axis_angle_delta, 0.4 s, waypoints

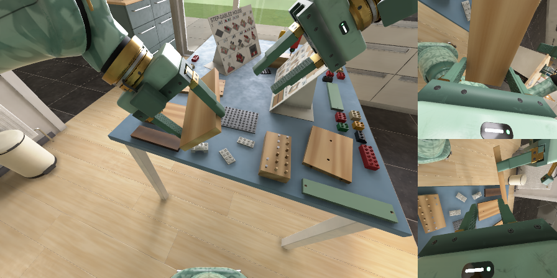R 458 -111 335, 0 65 -76, 6 76 65, 45. L 400 19 279, 0 -64 -77, -1 -77 64, 85. Base. Head 0 50. Camera 189 0 482, 64 0 -77, 0 -100 0

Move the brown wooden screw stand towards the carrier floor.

right position: 1.2 6.1 -1.1; rotation: 0.94 -0.25 0.22 9.5
left position: 0.0 0.0 0.0; rotation: -0.63 -0.77 -0.10 0.1; gripper: 7.5
base: 0.0 0.0 0.0
